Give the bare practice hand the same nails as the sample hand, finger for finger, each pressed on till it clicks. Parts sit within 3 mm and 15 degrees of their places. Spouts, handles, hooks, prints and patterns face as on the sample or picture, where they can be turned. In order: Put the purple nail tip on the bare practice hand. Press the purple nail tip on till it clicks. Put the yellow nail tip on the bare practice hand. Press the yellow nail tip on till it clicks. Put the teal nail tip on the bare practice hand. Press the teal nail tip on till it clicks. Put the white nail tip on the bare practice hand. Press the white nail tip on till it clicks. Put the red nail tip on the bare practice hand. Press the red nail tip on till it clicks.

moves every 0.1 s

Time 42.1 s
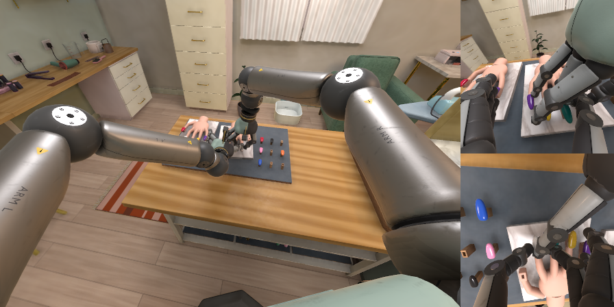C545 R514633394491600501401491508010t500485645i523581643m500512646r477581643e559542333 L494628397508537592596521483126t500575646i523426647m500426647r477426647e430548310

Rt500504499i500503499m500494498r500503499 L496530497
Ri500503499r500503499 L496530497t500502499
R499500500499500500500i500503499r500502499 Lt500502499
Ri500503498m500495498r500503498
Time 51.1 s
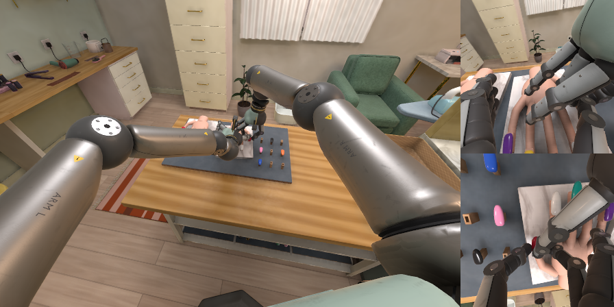C545 R523632409487599501401486508015t500482646i523588640m500515647r477591638e546549332 L504627412509539592596522481126t500576645i523426647m500426647r477426647e442554310

R500498499t500498500 L500493498
R500496498t500498500m500501500r500499501 L499488496
R500492497t500496500m500503500 L494486488
R501486496t500494500i500505497m500507500r500503498 L487486474t500501500e479487498
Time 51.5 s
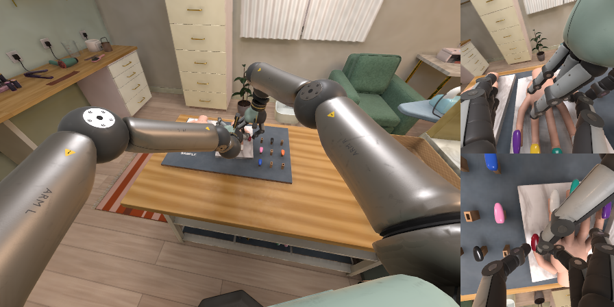C545 R523630408486599501401486508020t500479646i523588640m500517647r477591639e547547331 L502622407506540591594529481126t500573646i523426647m500426647r477426647e442550309

R507479493t500492499i500510493m500509500r500507495 L480485465t500502499
R515472490t500490499i500511492m500511500r500509493 L476484465t500503499
R525467487t500489500i500509493m500511500r500508494 L474482466
R534465484t500488500i500506495m500511500 L473481467
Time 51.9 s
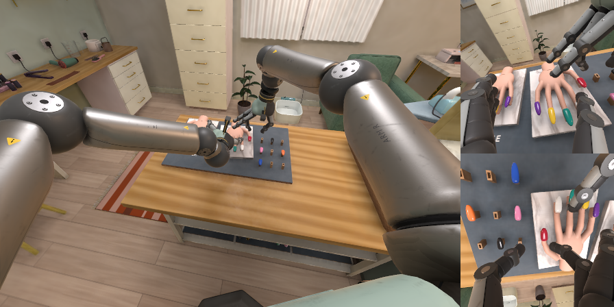C545 R532618406487599502401486508043t500469645i523600632m500530647r477600632e557538331 L492616393506540592593530481126t500576645i523426647m500426647r477426647e428542307

R533469485t500490500m500510500r500503497 L475483471
R524478488i500502498 L480486477
R512488492r500503497 L487491486
R504496496
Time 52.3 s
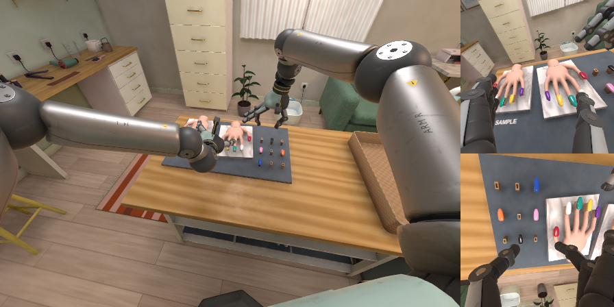C545 R541610402486599502401486508058t500461645i523602629m500537647r477599632e570530329 L485611385505540592593530481126t500576645i523426647m500426647r477426647e417537304

hold
hold
L500499498
hold
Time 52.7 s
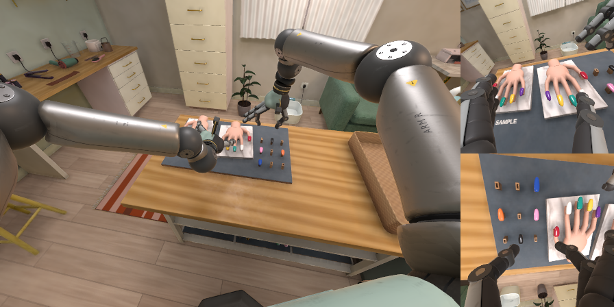C545 R541610402486599501401486508059t500461645i523602629m500538647r477599632e570530328 L485611385505540591593530481126t500576645i523426647m500426647r477426647e417537304

hold
R499499498 L499499498
R499499499
hold
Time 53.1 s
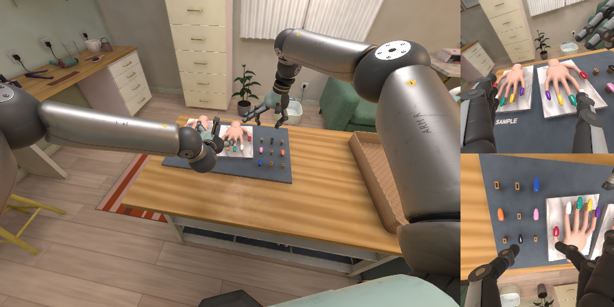C545 R540610402486599501401486508059t500461645i523602629m500538647r477599632e570530329 L485611385505540591593530481126t500576645i523426647m500426647r477426647e417537304

hold
hold
hold
hold
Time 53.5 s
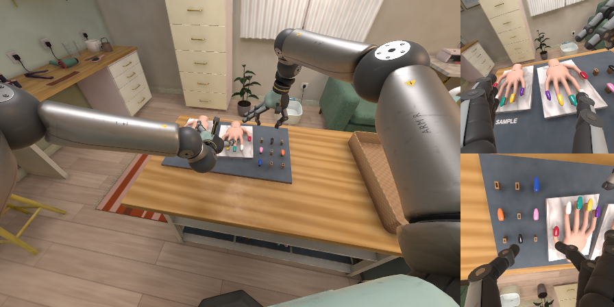C545 R540610402486599501401486508059t500461645i523602629m500538647r477599632e570530329 L485611385505540591593530481126t500576645i523426647m500426647r477426647e417537304

hold
hold
hold
hold
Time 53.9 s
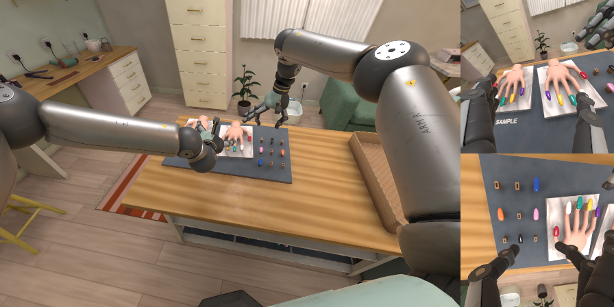C545 R541610402486599501401486508059t500461645i523602629m500538647r477599632e570530329 L485611385505540591593530481126t500576645i523426647m500426647r477426647e417537304

done
